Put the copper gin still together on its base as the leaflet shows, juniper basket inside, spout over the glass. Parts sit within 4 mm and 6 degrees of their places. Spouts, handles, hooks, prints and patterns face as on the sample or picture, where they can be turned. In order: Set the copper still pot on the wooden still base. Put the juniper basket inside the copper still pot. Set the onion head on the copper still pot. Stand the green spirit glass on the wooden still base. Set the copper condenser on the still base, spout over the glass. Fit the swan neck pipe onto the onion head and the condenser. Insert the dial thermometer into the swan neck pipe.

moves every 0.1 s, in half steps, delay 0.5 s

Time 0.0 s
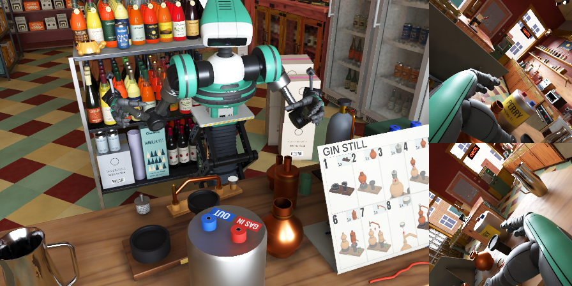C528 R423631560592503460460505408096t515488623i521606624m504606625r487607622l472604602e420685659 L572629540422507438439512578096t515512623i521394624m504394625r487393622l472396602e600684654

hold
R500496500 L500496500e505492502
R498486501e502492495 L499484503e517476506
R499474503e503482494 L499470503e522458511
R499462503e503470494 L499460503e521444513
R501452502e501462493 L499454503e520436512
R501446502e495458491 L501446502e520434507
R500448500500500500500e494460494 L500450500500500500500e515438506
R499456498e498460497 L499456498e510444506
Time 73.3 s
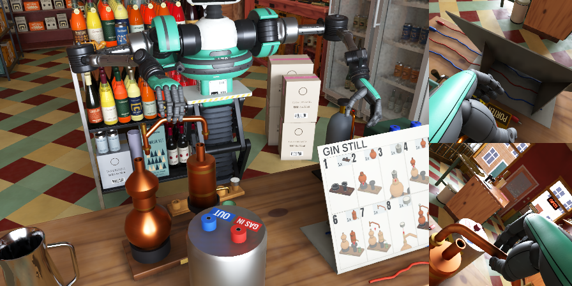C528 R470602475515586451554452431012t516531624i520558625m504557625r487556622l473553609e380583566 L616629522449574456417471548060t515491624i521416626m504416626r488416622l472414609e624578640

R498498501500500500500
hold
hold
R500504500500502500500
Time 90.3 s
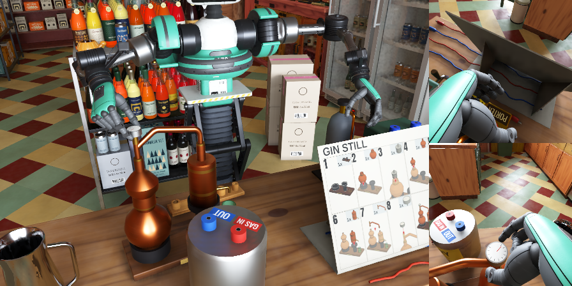C528 R445601453555583495490501400032t515515624i515578625m506544567r490542558l478540552e390591553 L616629522449574456417471548060t515491624i521416626m504416626r488416622l472414609e624578640

R473416492498522488500t500487500i500513500
R474416494497524483500t500487500i500512500
R476424498496522484500t500492500
R481442499496516489500i500503500
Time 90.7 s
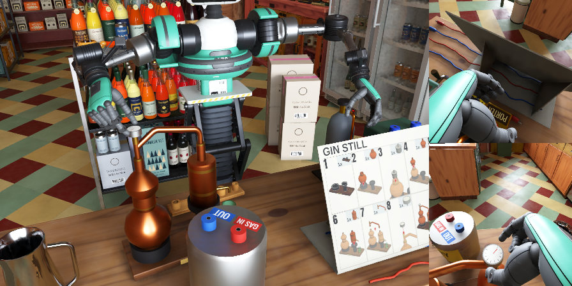C528 R443597453556583495489501401031t515515624i515579625m506544574r490541565l479539558e390590553 L616629522449574456417471548060t515491624i521416626m504416626r488416622l472414609e624578640

R487460501498510492500
R494480501
hold
hold
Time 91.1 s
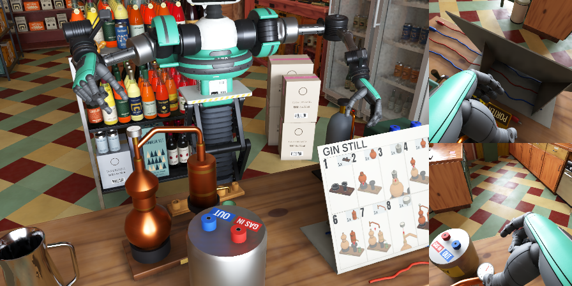C528 R438579451561578485475501403049t515503624i515591625m506543574r490540566l479539559e391586551 L616629522449574456417471548060t515491624i521416626m504416626r488416622l472414609e624578640

hold
hold
hold
hold
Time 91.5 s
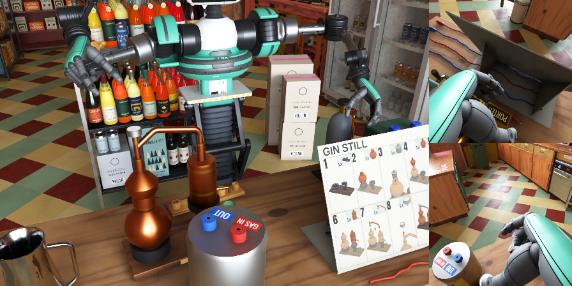C528 R435570451565573479467501405055t515499624i515594625m506543574r490540566l479539559e391585551 L616629522449574456417471548060t515491624i521416626m504416626r488416622l472414609e624578640

hold
hold
hold
hold
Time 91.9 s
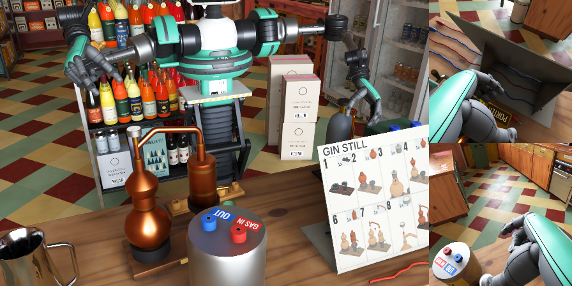C528 R435570451565573479467501405055t515499624i515594625m506543574r490540566l479539559e391585551 L616629522449574456417471548060t515491624i521416626m504416626r488416622l472414609e624578640

hold
hold
hold
hold
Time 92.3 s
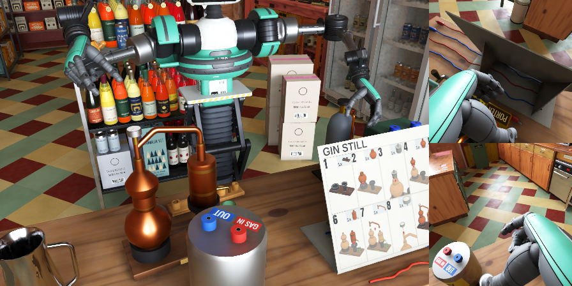C528 R435570451565573479468501405055t515499624i515594625m506543574r490540566l479539559e391585551 L616629522449574456417471548060t515491624i521416626m504416626r488416622l472414609e624578640

done
